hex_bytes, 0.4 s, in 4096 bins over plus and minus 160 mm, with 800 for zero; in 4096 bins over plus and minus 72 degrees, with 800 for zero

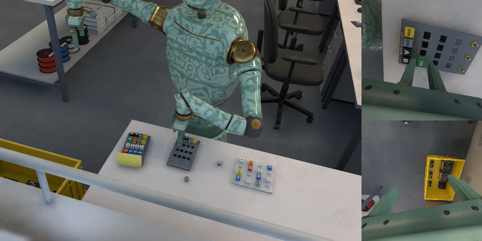R -418 763 1439, 0 100 0, 1 0 -100, 110. L 71 1022 1083, 0 100 0, -30 0 -95, 27. Base. Camera 1817, 4 65 76, 100 -7 0

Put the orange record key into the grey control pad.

800800800800800800000C857D875B8167FDAE3C14800800800
